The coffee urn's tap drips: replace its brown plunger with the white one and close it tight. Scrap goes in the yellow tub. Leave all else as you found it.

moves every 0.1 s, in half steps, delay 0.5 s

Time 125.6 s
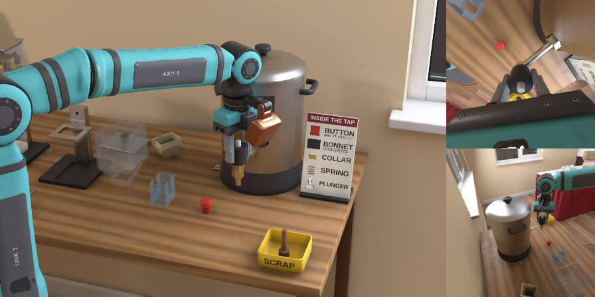C527 R505698618500600500581500559042

R498498499500368500500
R497498497500366500500
R498496497500364500500
R497496497500366500500
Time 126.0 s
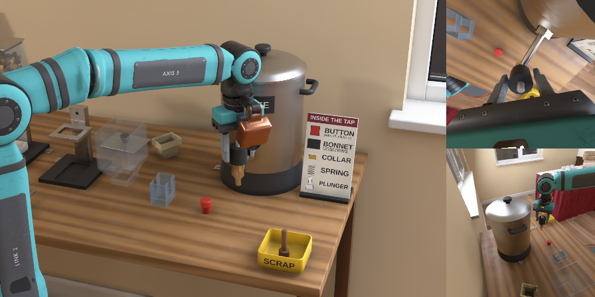C527 R505698618500600500588500547051

R498498498500374500500
R498498498500412500500
R499498498502464499460
R499498497503534499460
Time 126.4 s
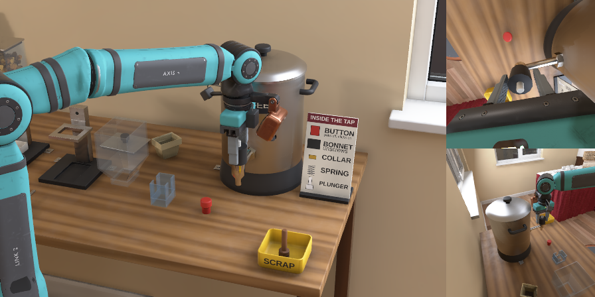C527 R505698618500600500526500597051

R498498499501590498460
R498498499500624500490
R498498498500632500490
R498496498500620500490
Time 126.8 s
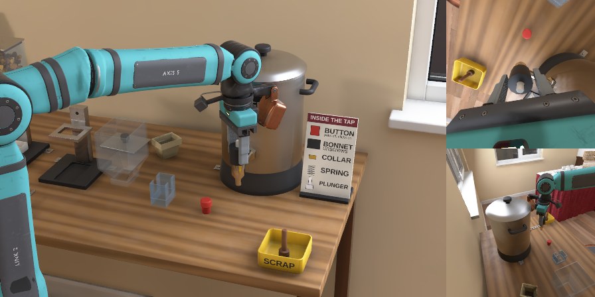C527 R505698618500600499459501591050

R498496498500604500500
R497496499500592500500
R497496499500590500500
R499496498500590500500
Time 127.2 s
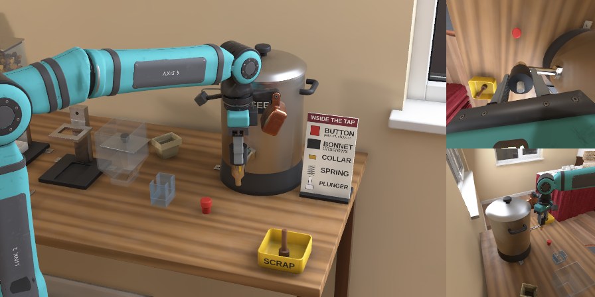C527 R505698618500600500511500599042

R499496499501584499500
R498496499501558498500
hold
R498496499500508500500
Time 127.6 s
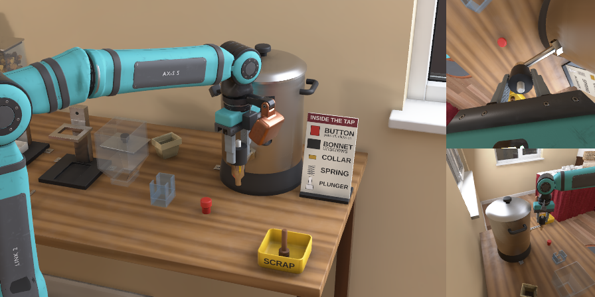C527 R505698618500600500569500572042

hold
hold
R498496499501454498510
R498496499500408500509
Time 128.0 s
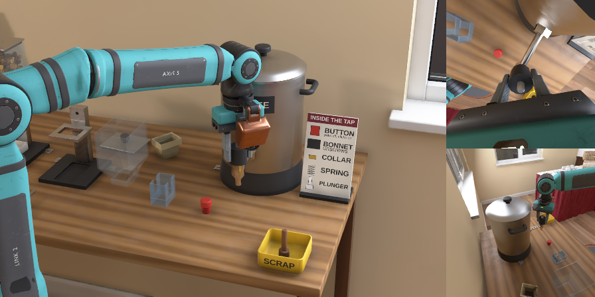C527 R505698618500600500594500535042

R498496499500374500500
R498498499500374500500
R497498497501412499500
R498498497502456499500
hold
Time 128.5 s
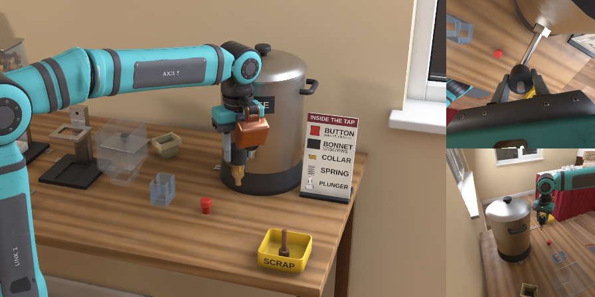C527 R505698618500600500594500534042

hold
hold
R497496499500500500460
R497496499500500500460
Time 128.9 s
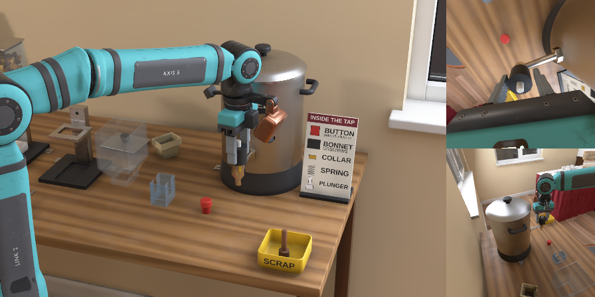C527 R505698618500600500543500590051

R497496499500500500460
R497498499500500500490
R497498499500510500490
R497498499500528500490
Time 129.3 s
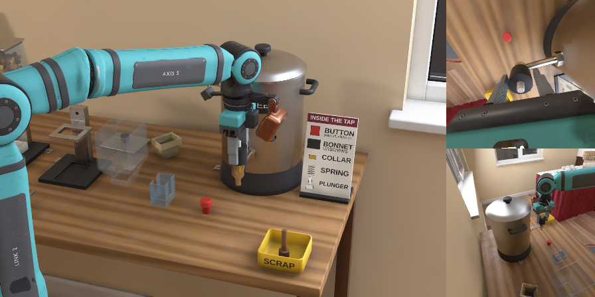C527 R506698618500600500538500592051

R497498499500544500500
R497496499500550500500
R497496499500552500500
R497496500500554500500
R499496498500544500500
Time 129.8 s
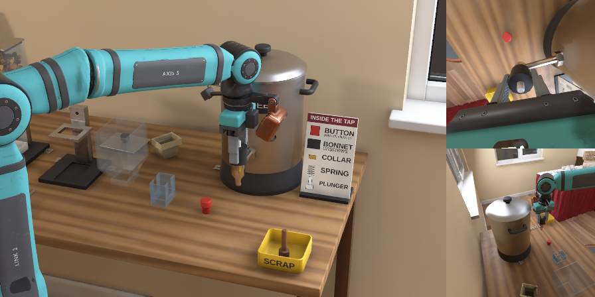C527 R505698618500600500540500592042

R499496499500528500500
hold
hold
hold
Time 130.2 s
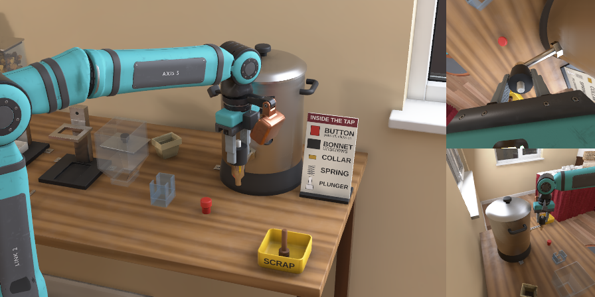C527 R505698618500600500563500578042

R498496499500516500500
R498496499500530500500
R498496499500530500500
hold
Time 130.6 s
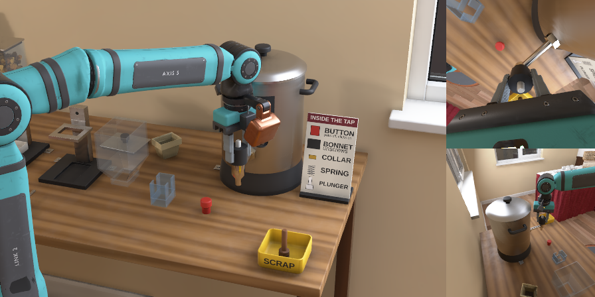C527 R505698618500600500577500564041

hold
hold
R498498499500506500512
hold
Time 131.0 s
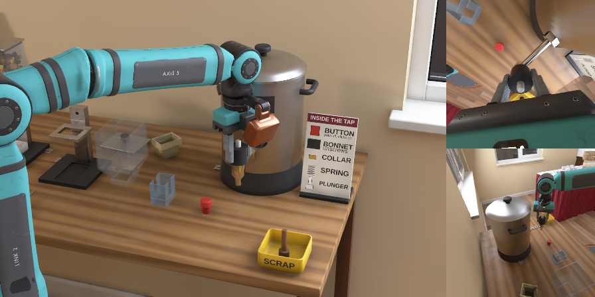C527 R506698618500600500579500561041

hold
R497496498
R497494498
R497484498
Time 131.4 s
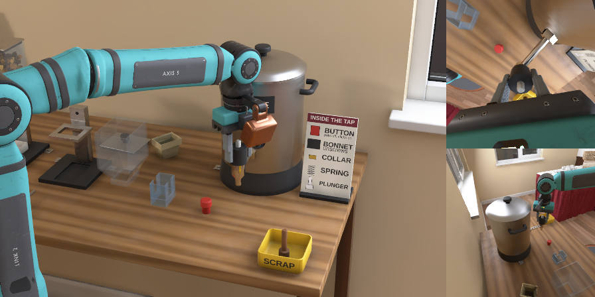C527 R505698618500600500584500554042

R497470498
R498444499
R497424498
R497422498500490496500
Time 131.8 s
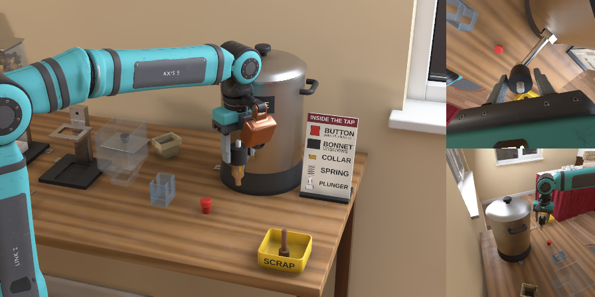C527 R506698618500600500585500552054

R492438498500476493500
R482470498500450486500
R476502500500426478500
R469524500500410474500
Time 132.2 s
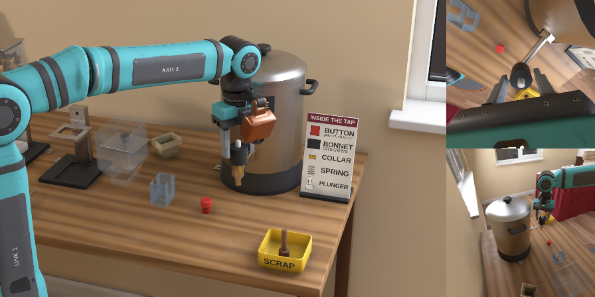C527 R505693618500600500585500552054

R467532500499402470492
R467534501499400471500
R463534502499400470500
R463534502500400471500
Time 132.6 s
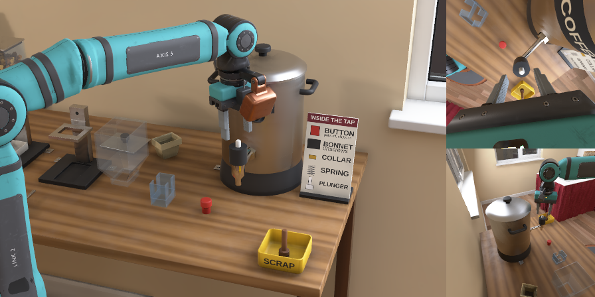C527 R504682618504600500577497563054

R462536505500400470500
R462540505499400472500
R462548505500400471500
R464568504500406472500
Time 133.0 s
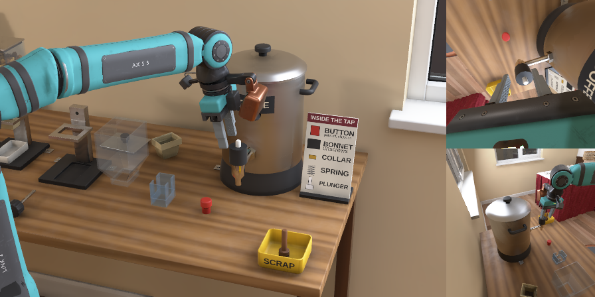C527 R499688618519598506528488595046

R467586504501416475500
R476598501501442483500
R486594500500468492500
R494574499500488497500
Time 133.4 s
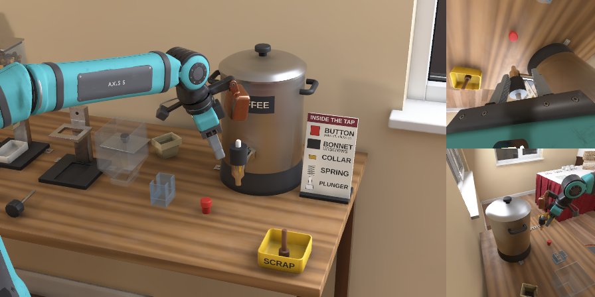C527 R493695619528594521465490593046

R496550498
R499526498
hold
hold
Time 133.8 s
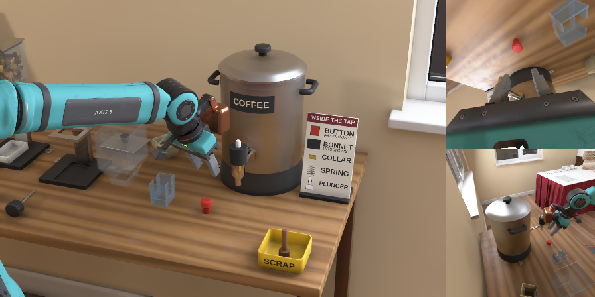C527 R487709620527589535422499563046

hold
hold
hold
hold
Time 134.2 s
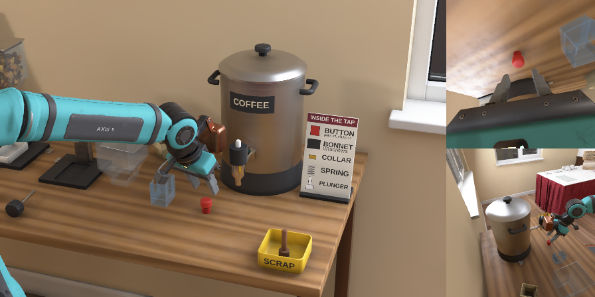C527 R486720620527589537419500558046

R500498497
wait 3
R499508498
R499520498
R499538498
R499548498
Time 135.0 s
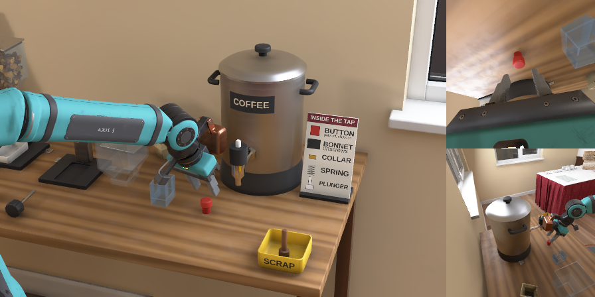C527 R486720620527589537419500558046

R499546498
R499534498
R499518498
hold
hold
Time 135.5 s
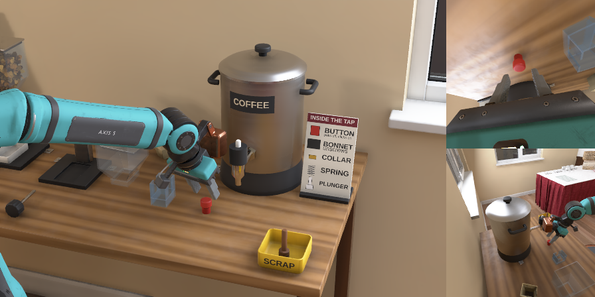C527 R486724620527589537419500558046

R499498498500500500460
R499498498500500500460
R499498498500500500462
hold
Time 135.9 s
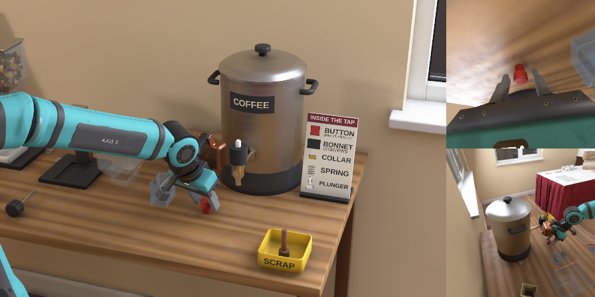C527 R486731620527589537419500558046

hold
hold
hold
hold
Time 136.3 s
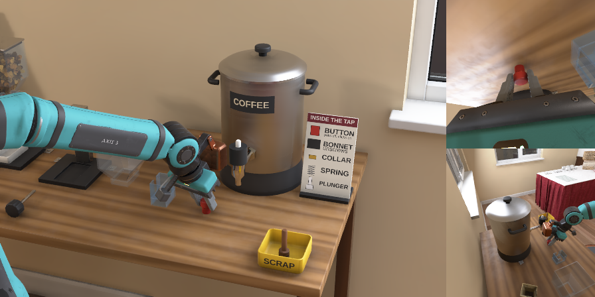C527 R486731620527589537419500558026

R499484498
R499466498
R499436498
R499410498
R499386498
R500372497
R506366498
R516368498
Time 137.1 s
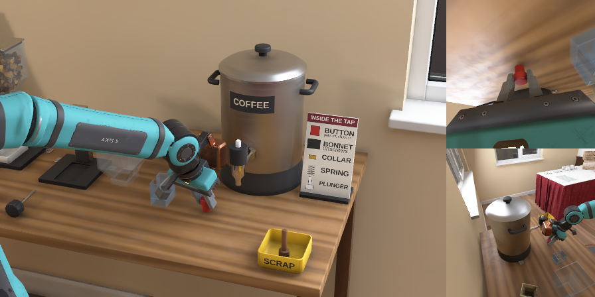C527 R486729620527589537419500558026

R534374495
R554382493
R573396492
R581414493
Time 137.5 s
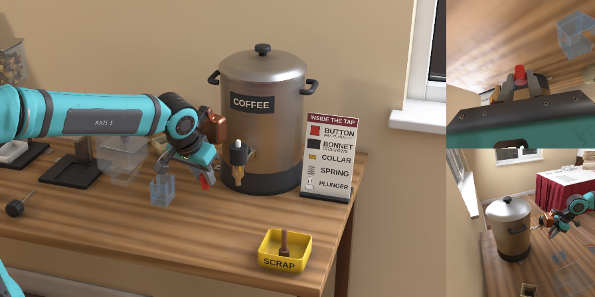C527 R486711620527589537419500558026

R571446493
R553474494
R528502495
R512516496
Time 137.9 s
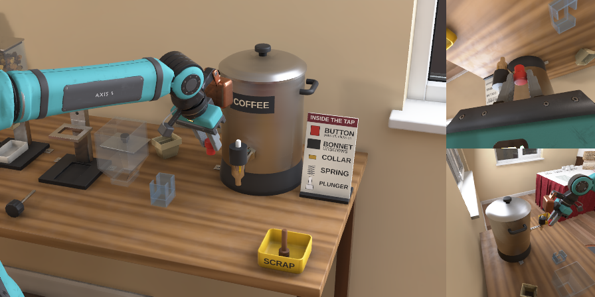C527 R492688620527589537419500558026

R503516498
hold
hold
hold
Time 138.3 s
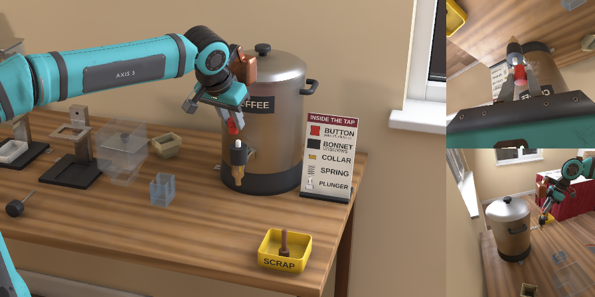C527 R505677619526589537419500558026

R496502498
R496506498
R496512498
R496518498
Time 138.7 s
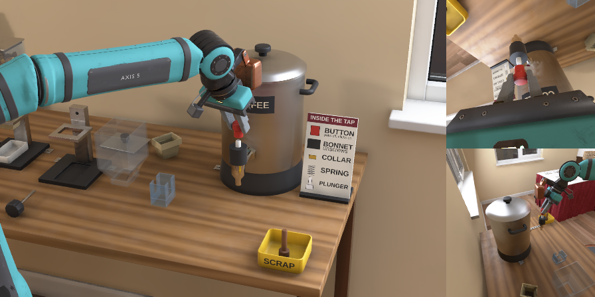C527 R506679619527589537419500558026

R498522497
R499522498
R499522498
R499520498
R499518498
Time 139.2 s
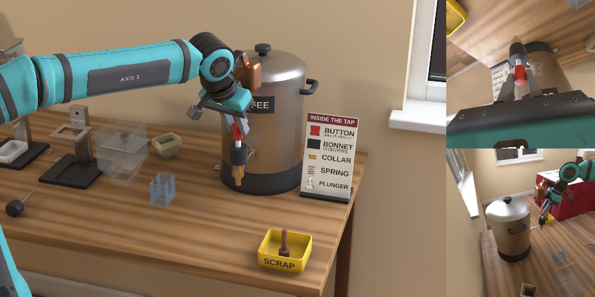C527 R506681619527589537419500558026

R499518498
hold
hold
R499512498
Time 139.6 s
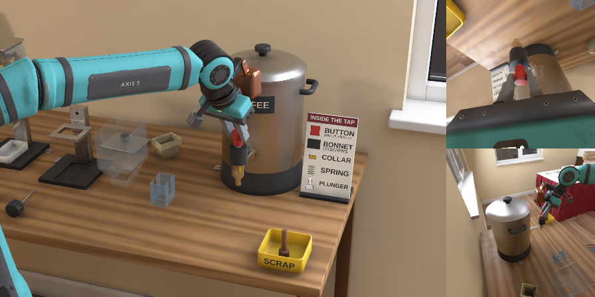C527 R506685619527589537419500558026

R499506498
R499500498
R498496497
R498494497
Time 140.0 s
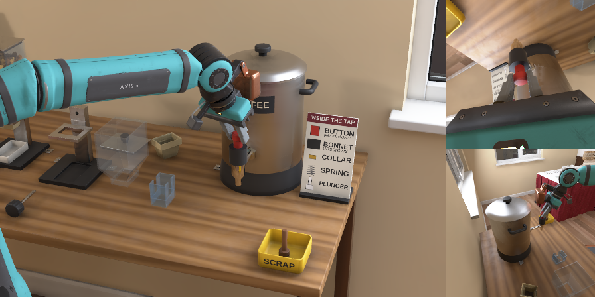C527 R506686619528588538419500558026

hold
hold
R498494497500500500518
hold
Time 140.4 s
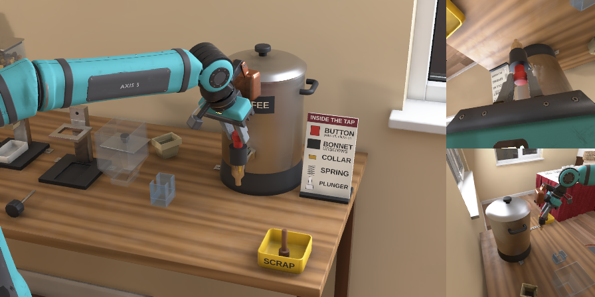C527 R506686619527589537419500558026

hold
hold
R496494498
R493484493
R488464484
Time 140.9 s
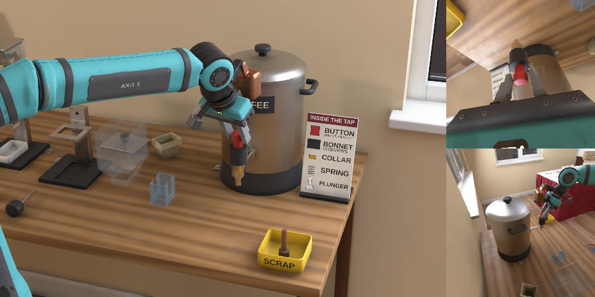C527 R506685618527589537419500558043

R481440474
R477422468
R474416464
R477424468
R483444476
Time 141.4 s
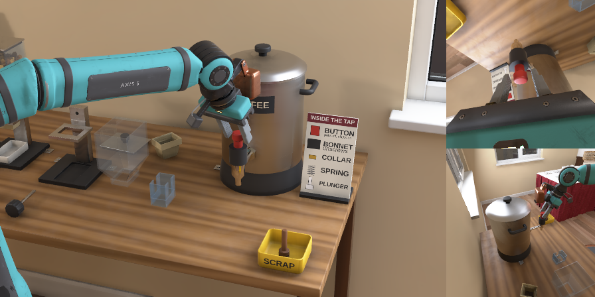C527 R506684618527589537419500558044

R490466485
hold
hold
hold
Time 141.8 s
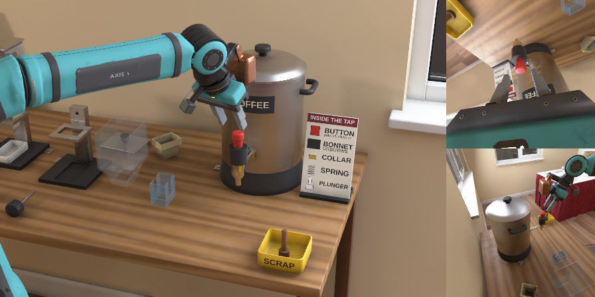C527 R503674614527589537419500558044

hold
hold
hold
hold
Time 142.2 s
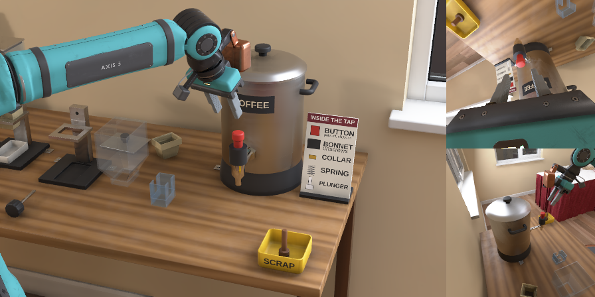C527 R500665610527589537419500558044

hold
hold
hold
hold
